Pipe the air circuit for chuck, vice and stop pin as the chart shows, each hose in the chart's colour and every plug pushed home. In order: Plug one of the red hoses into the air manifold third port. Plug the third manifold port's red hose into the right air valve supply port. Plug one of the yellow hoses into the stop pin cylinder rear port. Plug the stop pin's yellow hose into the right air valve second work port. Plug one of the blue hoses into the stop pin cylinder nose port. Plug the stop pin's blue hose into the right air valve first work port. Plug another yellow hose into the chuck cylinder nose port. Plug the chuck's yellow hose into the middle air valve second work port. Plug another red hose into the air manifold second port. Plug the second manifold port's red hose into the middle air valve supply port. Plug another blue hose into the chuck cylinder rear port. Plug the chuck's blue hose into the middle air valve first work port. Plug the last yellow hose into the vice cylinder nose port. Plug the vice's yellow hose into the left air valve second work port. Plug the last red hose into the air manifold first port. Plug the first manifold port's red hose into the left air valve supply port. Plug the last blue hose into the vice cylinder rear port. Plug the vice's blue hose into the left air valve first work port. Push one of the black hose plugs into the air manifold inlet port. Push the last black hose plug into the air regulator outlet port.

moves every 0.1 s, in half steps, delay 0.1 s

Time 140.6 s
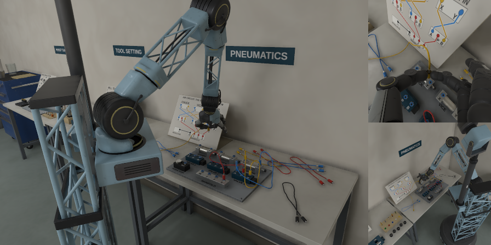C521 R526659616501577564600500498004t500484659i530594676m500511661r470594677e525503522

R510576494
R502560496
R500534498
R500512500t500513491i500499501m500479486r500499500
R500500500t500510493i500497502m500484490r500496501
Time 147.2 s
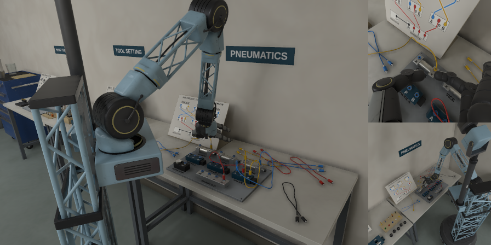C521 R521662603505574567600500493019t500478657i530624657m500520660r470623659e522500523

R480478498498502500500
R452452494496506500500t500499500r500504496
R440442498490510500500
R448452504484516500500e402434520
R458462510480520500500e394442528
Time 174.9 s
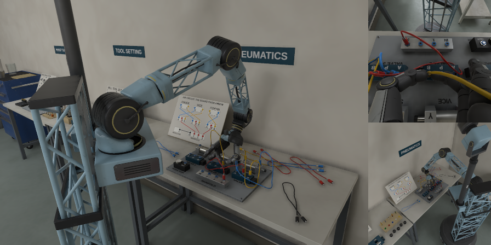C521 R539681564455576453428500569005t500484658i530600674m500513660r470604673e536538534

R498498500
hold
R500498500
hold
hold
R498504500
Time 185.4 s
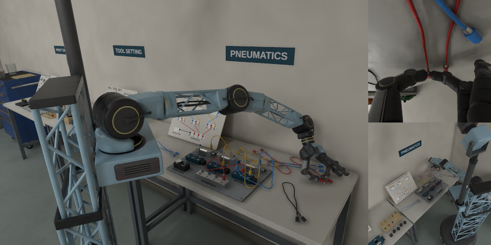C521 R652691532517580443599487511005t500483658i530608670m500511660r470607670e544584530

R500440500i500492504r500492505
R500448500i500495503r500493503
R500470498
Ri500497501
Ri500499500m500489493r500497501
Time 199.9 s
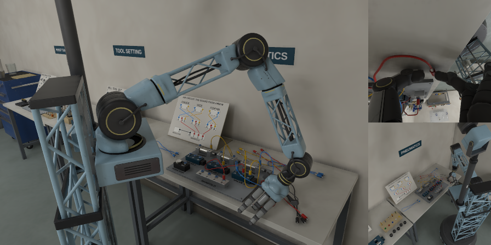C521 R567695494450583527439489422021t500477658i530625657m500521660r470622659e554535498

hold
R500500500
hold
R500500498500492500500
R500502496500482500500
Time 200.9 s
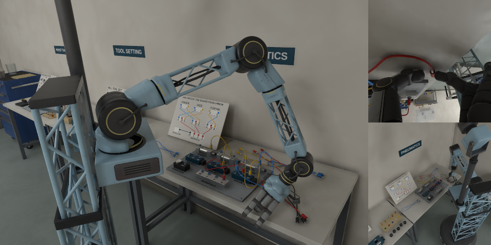C521 R567696492446582517457489411021t500477658i530625657m500521660r470622659e553537503

hold
R498504498
Rt500499501r500503497
Rt500502501m500496500
Rt500503501m500495500
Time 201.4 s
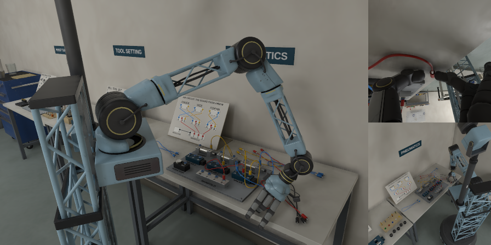C521 R567696492445582512463489408020t500477657i530625657m500521660r470622660e553538504

Rt500504501r500503497
Rm500501500
Rt500503501
Rt500503501
Rt500503500
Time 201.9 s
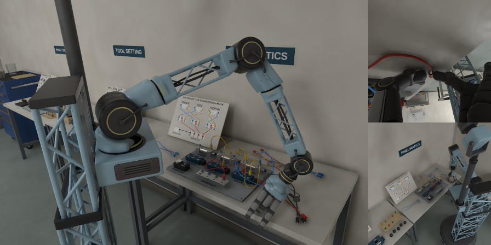C521 R567696492445582512463489408014t500482657i530625657m500519660r470621660e553538504

Rt500503500
Rt500503500
Rt500503501
hold
Rt500503501
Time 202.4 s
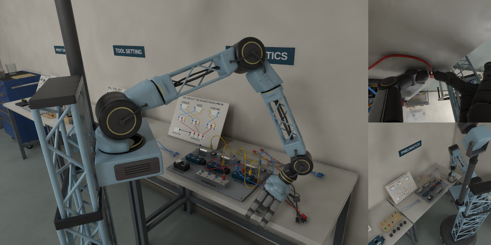C521 R567696492445582512463489408010t500487657i530625657m500519660r470621660e553538504

hold
Rt500503500
Rt500503500
Rt500500499i500499501m500496498r500503497
Rt500500499i500496503m500495498r500502498
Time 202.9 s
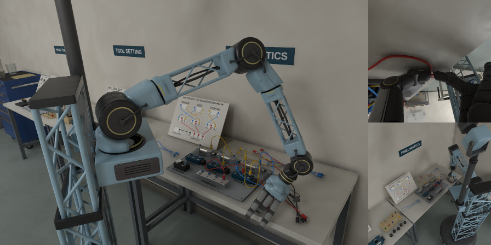C521 R567696492445582512463489408006t500490657i530625657m500520660r470621660e553538504

Ri500495505m500494498r500501499
R500496500t500501499i500494505m500494498r500500499
R500490500t500502499i500494505r500499500
R500480500t500503498i500497502m500494497
R500474500t500504498i500501500m500493497r500501500
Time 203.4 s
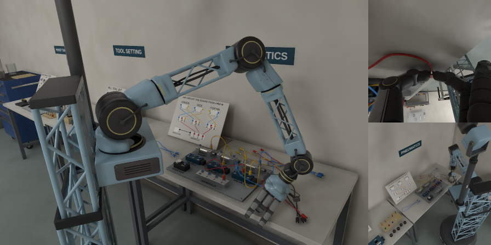C521 R567695492445582512463488408006t500488657i530613667m500517660r470614666e552536504

R500466500i500502499r500501500
R498458500t500505497i500499500m500492496r500499501
R498448500t500506497i500496503m500491496r500496503
R500438500i500493504m500490495r500495504
R500452500i500492505r500495503
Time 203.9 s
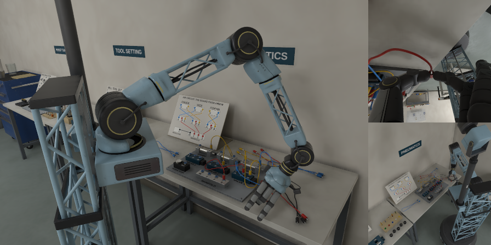C521 R567683492445583512463488408005t500489657i530611668m500517660r470612667e549527504

hold
Rt500507496i500492504m500489495r500498501
Rt500506496i500493504m500490495
Ri500494503
Ri500494503
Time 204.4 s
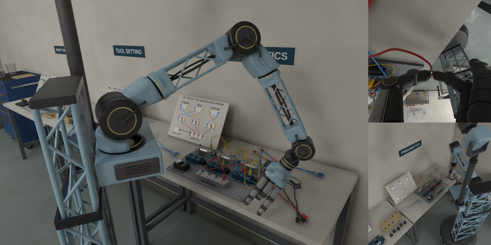C521 R567680492445582512463488408005t500489657i530600674m500517660r470603673e548525504

hold
hold
hold
hold
hold
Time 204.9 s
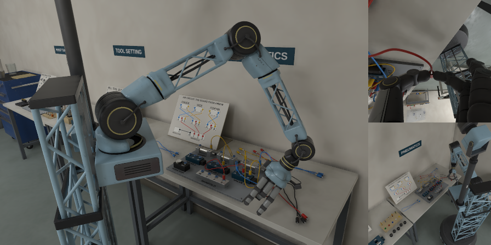C521 R567680492445582512463488408005t500489657i530596676m500517660r470603673e548525504

R500494500502502498500
R498474500502512490500
R494452500504524480500
R492440500502530474500t500507496i500499500m500488494
R492440500502530472500
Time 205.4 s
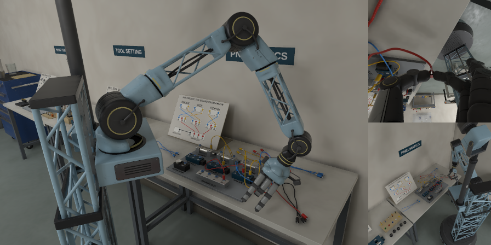C521 R566673492456588520450495414005t500489657i530596676m500517660r470603673e543512500

R492442504500530472500i500499500m500490495
R490442504498528472500t500506496
R488438506496528470500
R488438510494526470500t500507495m500489494
R484436516490526468500
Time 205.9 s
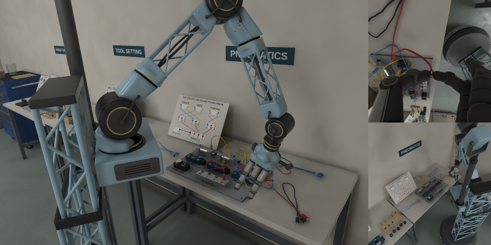C521 R565658493486596525430509429005t500489657i530594676m500517660r470603673e527488494

R478436522488524468500
R466440538486520468500t500509495m500486493
R454448554482516468500t500510493m500484491
R442460570478514468500t500511493m500482490
R434472578474510470500t500510493m500484491r500504497
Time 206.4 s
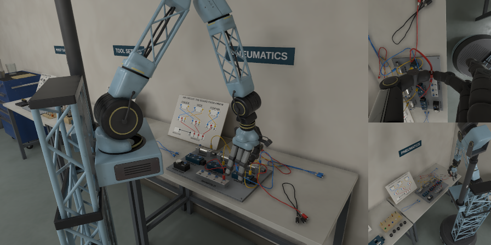C521 R556644504517598512423521439005t500489657i530594676m500517660r470603673e502469495

R440486572476506476500t500511493m500482490
R450496564478502482500t500510493i500499500m500484491e446496564
R458502556480502486500t500509494i500499501m500485492e464504556
R452506562478504486500t500506496i500498501m500490495r500505497e482512548
R442514574472506484500i500499501r500506496e496526558
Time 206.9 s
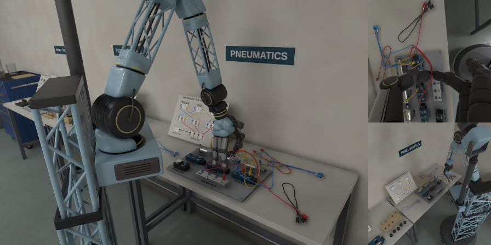C521 R544643520533594492424521438005t500489657i530594677m500517660r470601674e490467507

R438528580466508484500t500507495i500500499m500489494e500546590
R442544578464512486500i500501499
R456558562466518490500t500508494m500486493
R474568540468524494500i500501500m500487493
R488572522472530496500m500486493
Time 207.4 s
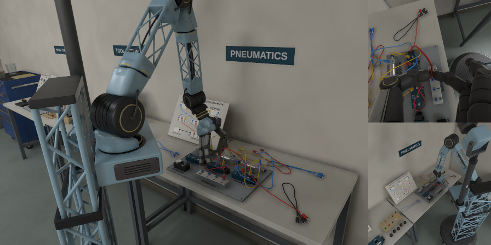C521 R531654535538584461418511444005t500489657i530594676m500517660r470602674e493484532

R494572514476532498500t500506496i500499501m500490495
R496570510478530502500t500507495i500499500m500489494
R498572508480526504500
R502568504486518504500t500506496i500501500m500490495
R502560502
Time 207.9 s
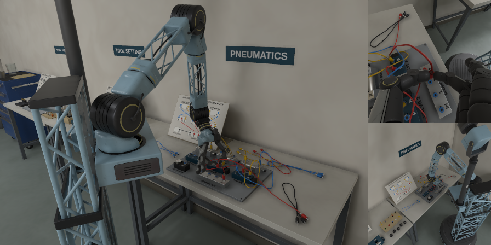C521 R530672537525575439407501463005t500489657i530593676m500517660r470602674e505509547

R500542500r500506496
R500522500500500500500t500507496m500487494
R500506500t500506496m500489494
hold
hold
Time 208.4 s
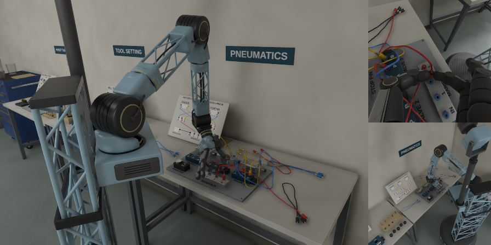C521 R530677538524574438407500464005t500489658i530595677m500517660r470603674e507514550

hold
R500506504
R498510510
R494514512
R494514512
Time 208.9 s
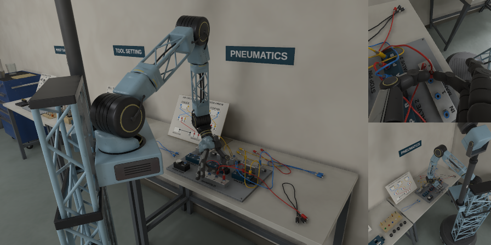C521 R529679539524574438407500464005t500489658i530595677m500517660r470603674e507516551

R498514506
R500512504
R500510500
R500508500
R500506502
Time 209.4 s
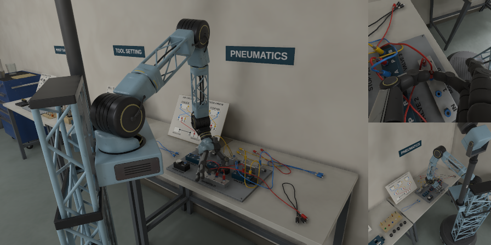C521 R529682540524574438407500464005t500489658i530595677m500517660r470603674e507519552

R498504504t500508495m500486493
R496504506t500509494m500484491
R496504508t500511493m500482490
R498504508t500512492m500479488
R498504506t500514491m500477486
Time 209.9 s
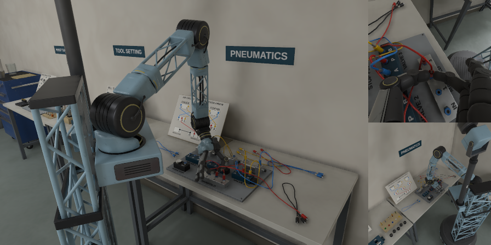C521 R529682541524574438407500464005t500489658i530595677m500517660r470603674e507519553

R498506504m500476486
R498510502
R500514502
R500516500
R500518500
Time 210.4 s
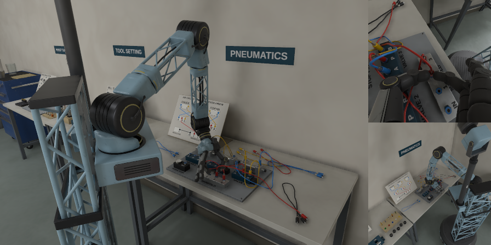C521 R528683542524574438407500464005t500489658i530595677m500517660r470603674e507521553

R500518500
hold
R502510498
hold
hold
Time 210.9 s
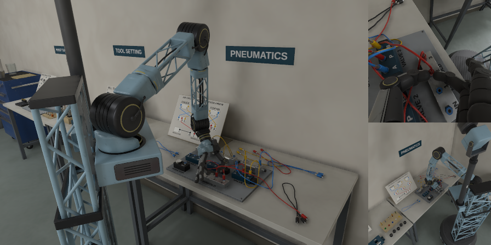C521 R528685542524574438407500464005t500489658i530595677m500517660r470603674e507522554

hold
R502506498
R502508498
R502512498
hold
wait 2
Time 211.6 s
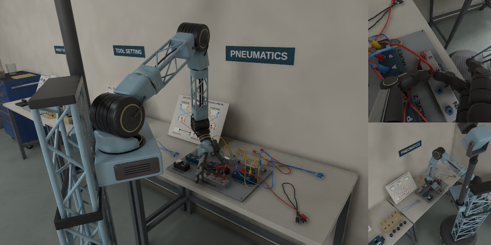C521 R528685542524574438407500464005t500489658i530595677m500518660r470603674e507522554

hold
hold
R502504496t500512491i500503498m500478487r500504498
R502500496t500504496i500514492m500486493r500513491
Rt500494500i500524486m500497499r500519486
R502498498t500491501i500521487m500501500r500514489
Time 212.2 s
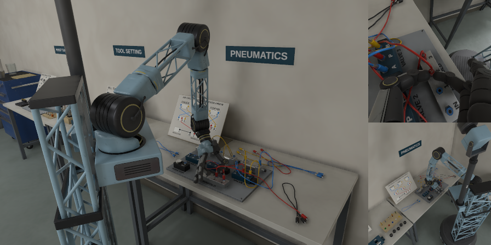C521 R528686542524575438407500464005t500488657i530607670m500517660r470613667e507522554

R504486498t500490501i500516489r500508493
R502474498t500500501i500510492m500501501r500506494
R500478498t500505500
R500490500
Rt500505500
